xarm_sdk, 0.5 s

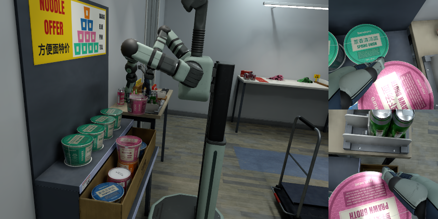R 389 -120 416, 60 40 -69, -44 -57 -70, 21, tips 50 79 70, 27 109 92, 5 115 98, -17 107 94. L 405 -89 429, -43 -70 -57, -64 -21 74, 25, tips 50 -79 70, 28 -115 88, 4 -119 95, -18 -110 93. Base. Camera 57 1338 773, 11 -95 -29, -99 -13 7
right.set_servo_cartesian([389.4, -120.3, 416.1, -134.8, -9.6, -47.2])
right.set_gripper_position(218)
right.move_thumb(49.6, 78.6, 70.5)
right.move_index(26.7, 108.5, 92.5)
right.move_middle(4.7, 115.2, 98.1)
right.move_ring(-17.3, 107.1, 94.4)
left.set_servo_cartesian([405.4, -89.5, 429.2, 127.8, -21.3, -47.0])
left.set_gripper_position(269)
left.move_thumb(50.4, -78.9, 70.4)
left.move_index(27.9, -114.8, 87.6)
left.move_middle(4.1, -119.1, 95.2)
left.move_ring(-17.9, -109.7, 92.6)
base.move(0.0, 0.0, 0.0)

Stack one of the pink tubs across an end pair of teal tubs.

right.set_servo_cartesian([461.8, -57.6, 468.3, -133.8, -9.3, -54.8])
right.set_gripper_position(186)
right.move_thumb(49.6, 78.5, 70.6)
right.move_index(25.2, 105.9, 94.1)
right.move_middle(4.7, 111.3, 101.1)
right.move_ring(-16.3, 103.6, 96.6)
left.set_servo_cartesian([473.8, -35.5, 482.4, 126.4, -21.5, -53.9])
left.set_gripper_position(250)
left.move_thumb(50.3, -78.9, 70.5)
left.move_index(28.1, -115.9, 86.4)
left.move_middle(4.5, -114.7, 99.1)
left.move_ring(-16.7, -103.7, 96.6)
base.move(0.0, 0.1, 0.0)
